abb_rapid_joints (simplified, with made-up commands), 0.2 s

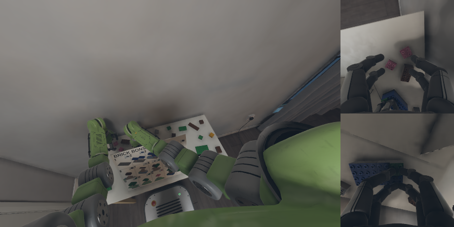R joints -35 24 17 37 154 93 76, 484 94 47, -1 2 -100, -35 94 3, 6, tips 19 -10 146, 18 12 147, -18 7 144, -18 -3 144. L joints 9 16 22 48 147 103 -54, 550 273 69, -1 0 -100, 98 -21 -1, 57, tips 18 37 147, 18 -37 146, -18 -37 146, -18 37 146. Torso joints 829. Base. Camera 102 -20 907, 57 -17 -81, -29 -96 0
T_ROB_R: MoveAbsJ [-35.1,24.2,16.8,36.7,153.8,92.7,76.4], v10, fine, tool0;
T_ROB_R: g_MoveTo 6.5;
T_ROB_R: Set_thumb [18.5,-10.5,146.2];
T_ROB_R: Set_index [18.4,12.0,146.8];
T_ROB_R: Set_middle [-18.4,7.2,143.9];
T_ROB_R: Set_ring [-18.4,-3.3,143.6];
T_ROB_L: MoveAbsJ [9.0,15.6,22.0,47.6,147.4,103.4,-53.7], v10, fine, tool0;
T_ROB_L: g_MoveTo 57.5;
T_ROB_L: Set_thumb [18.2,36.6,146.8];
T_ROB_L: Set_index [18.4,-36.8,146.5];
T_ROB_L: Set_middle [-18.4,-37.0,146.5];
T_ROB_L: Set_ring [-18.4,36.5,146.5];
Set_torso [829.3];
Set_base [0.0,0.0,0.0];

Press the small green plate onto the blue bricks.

T_ROB_R: MoveAbsJ [-35.2,23.0,17.3,37.9,153.8,92.4,76.7], v30, fine, tool0;
T_ROB_R: g_MoveTo 0.0;
T_ROB_R: Set_thumb [18.5,8.0,136.8];
T_ROB_R: Set_index [18.4,-16.7,131.3];
T_ROB_R: Set_middle [-18.4,-11.0,133.5];
T_ROB_R: Set_ring [-18.4,14.9,132.4];
T_ROB_L: MoveAbsJ [9.0,14.8,22.6,48.3,147.1,104.0,-54.0], v20, fine, tool0;
T_ROB_L: g_MoveTo 57.2;
T_ROB_L: Set_thumb [18.1,37.0,147.0];
T_ROB_L: Set_index [18.4,-36.6,146.4];
T_ROB_L: Set_middle [-18.4,-37.5,146.6];
T_ROB_L: Set_ring [-18.4,36.2,146.4];
Set_base [0.1,0.1,0.0];
